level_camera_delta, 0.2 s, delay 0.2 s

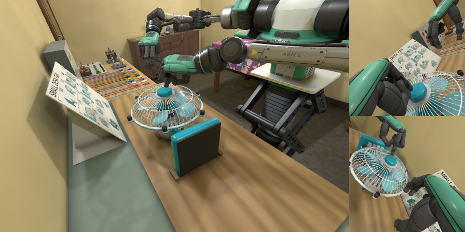R -102 200 671, -5 97 -22, -21 -23 -95, 61, tips 15 9 124, 24 85 126, 6 85 126, -10 41 66, -21 40 59. L -42 205 473, -47 84 27, 80 53 -28, 0, tips 21 -44 81, 18 -48 125, 6 -44 75, -10 -40 66, -22 -39 60. Base. Camera 1246, -5 57 82, 100 9 0

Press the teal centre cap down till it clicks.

R489512540496495501501t501499500i500500500m500499500r500500500l500499501 L493503506501499503500t500500500i500500500m500500500r500500500l500500500 B500500500
